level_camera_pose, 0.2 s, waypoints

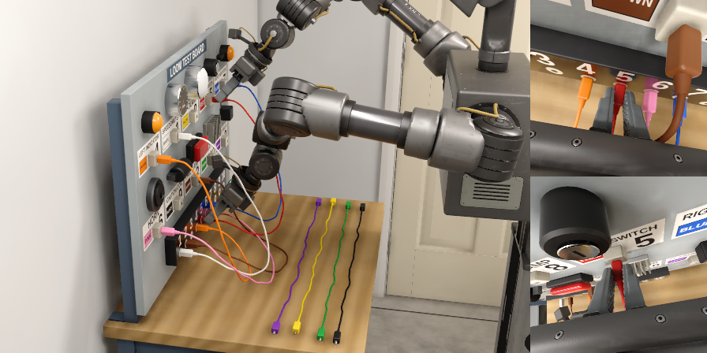R -106 536 1788, -66 75 0, 20 17 97, 13. L -128 790 1628, -64 76 13, 20 0 98, 13. Base. Camera 890, 0 39 92, 100 0 0
R474634697434575500520517597013 L468698657436576513520500598013 B500500500

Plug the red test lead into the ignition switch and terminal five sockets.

R474634697433574500519518597000 L468698657435575513520500598000 B501500500
